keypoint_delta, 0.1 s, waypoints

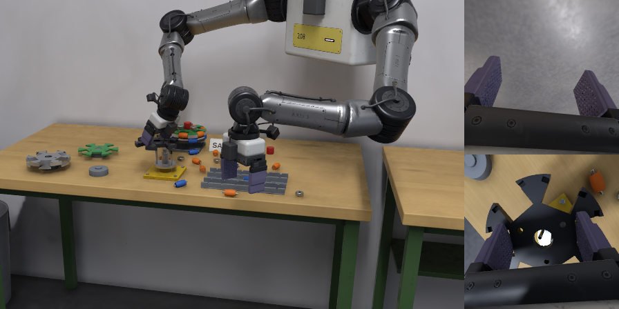R -244 518 1766, -40 86 30, 61 1 79, 80. L 34 435 1162, 0 100 0, 57 0 -82, 94. Base. Camera 645, 1 31 95, 100 -2 0

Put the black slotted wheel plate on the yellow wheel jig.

R522507500514501520494500485 L499500500 B500500501
